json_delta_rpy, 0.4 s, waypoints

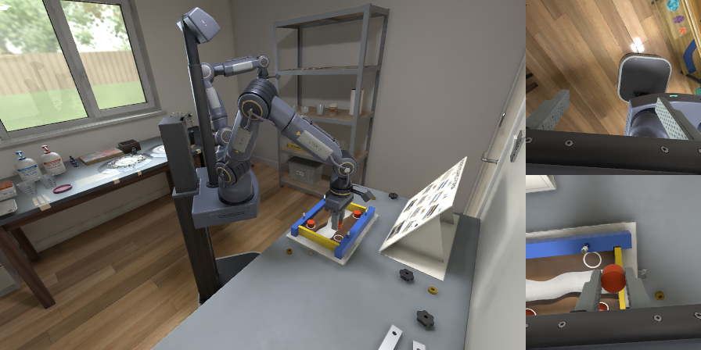R 374 -467 132, 0 0 -100, -81 -58 1, 28. L 311 319 414, 0 0 -100, 0 -100 0, 110. Base. Camera 20 -1053 653, 16 88 -44, 98 -21 -6

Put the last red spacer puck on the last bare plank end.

{"right": {"position": {"x": 28.5, "y": 31.1, "z": -48.4}, "rotation": {"roll": 0.3, "pitch": -0.3, "yaw": 0.5}, "grip": 0.00}, "left": {"position": {"x": 0.3, "y": 0.0, "z": -0.2}}}
